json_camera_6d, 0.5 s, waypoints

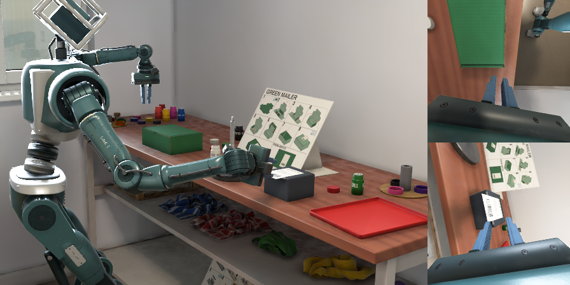R 169 75 1757, 52 11 85, 27 -96 -4, 32. L -291 -180 2534, -1 98 22, -93 8 -36, 12. Base. Camera 577, 1 -98 -22
{"right": {"position": [0.169, 0.075, 1.757], "rotation": [-0.811, -0.245, 0.531, 0.266, -0.963, -0.038], "gripper": 0.032}, "left": {"position": [-0.291, -0.180, 2.534], "rotation": [0.369, 0.208, -0.906, -0.929, 0.076, -0.361], "gripper": 0.012}, "base": [0.000, 0.000, 0.000]}

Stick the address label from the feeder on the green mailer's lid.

{"right": {"position": [0.186, 0.094, 1.806], "rotation": [-0.816, -0.220, 0.534, 0.220, -0.973, -0.064], "gripper": 0.000}, "left": {"position": [-0.291, -0.180, 2.533], "rotation": [0.369, 0.208, -0.906, -0.929, 0.076, -0.361], "gripper": 0.012}, "base": [0.000, -0.001, 0.000]}
